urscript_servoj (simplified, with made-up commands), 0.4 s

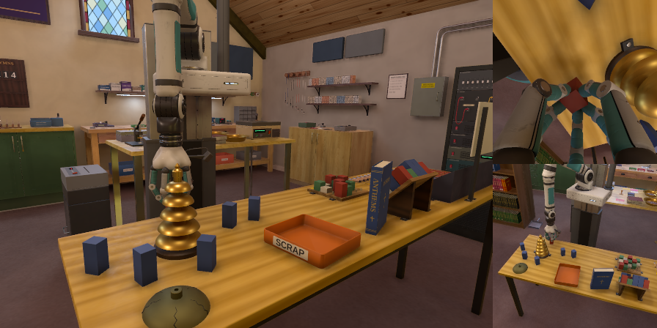R joints 22 54 125 5 1 40, 389 -129 799, 0 0 -100, 39 -92 0, 26, tips 0 -23 147, 21 -6 146, 8 18 145, -8 18 145, -21 -6 146. Torso joints 813. Camera 1189 -280 1055, -89 42 -19, 42 91 2
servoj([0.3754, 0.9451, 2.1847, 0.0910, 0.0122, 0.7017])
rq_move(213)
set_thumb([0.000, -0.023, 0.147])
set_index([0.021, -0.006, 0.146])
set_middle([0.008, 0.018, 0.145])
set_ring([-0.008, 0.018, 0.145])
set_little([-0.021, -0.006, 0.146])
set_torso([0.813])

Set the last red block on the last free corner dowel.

servoj([0.1269, 0.8774, 2.3198, 0.0433, -0.0550, 1.0191])
rq_move(236)
set_thumb([0.000, -0.003, 0.135])
set_index([-0.004, 0.001, 0.130])
set_middle([0.003, -0.004, 0.133])
set_ring([-0.003, -0.006, 0.132])
set_little([0.007, 0.001, 0.129])
